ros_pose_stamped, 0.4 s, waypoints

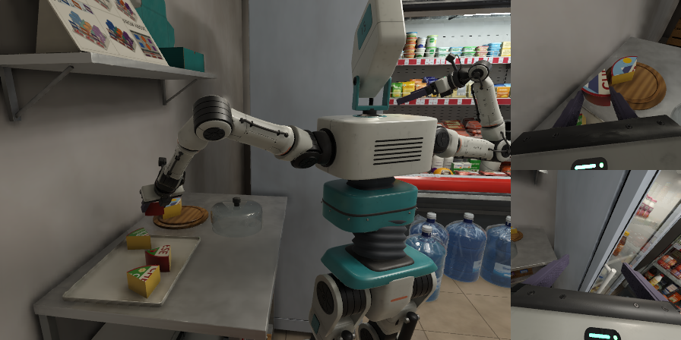R 296 -364 493, 88 32 -36, 40 -89 19, 128. L 372 673 118, 75 23 -62, 29 -96 0, 61. Base. Camera -741 651 525, 92 -31 -25, -32 -95 -1
right_pose: {position: {x: 0.2963, y: -0.3645, z: 0.4931}, orientation: {x: -0.793, y: -0.226, z: -0.565, w: 0.039}}
right_gripper: {position: 0.1280}
left_pose: {position: {x: 0.3716, y: 0.6726, z: 0.1175}, orientation: {x: -0.889, y: -0.134, z: -0.433, w: 0.066}}
left_gripper: {position: 0.0609}
base: {forward: 0.0000, left: 0.0000, turn_left: 0.000}

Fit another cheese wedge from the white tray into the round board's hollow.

right_pose: {position: {x: 0.2966, y: -0.3646, z: 0.4927}, orientation: {x: -0.793, y: -0.226, z: -0.564, w: 0.039}}
left_pose: {position: {x: 0.4306, y: 0.6326, z: 0.1136}, orientation: {x: -0.895, y: 0.078, z: -0.438, w: -0.035}}
left_gripper: {position: 0.0575}
base: {forward: -0.0001, left: -0.0001, turn_left: 0.000}
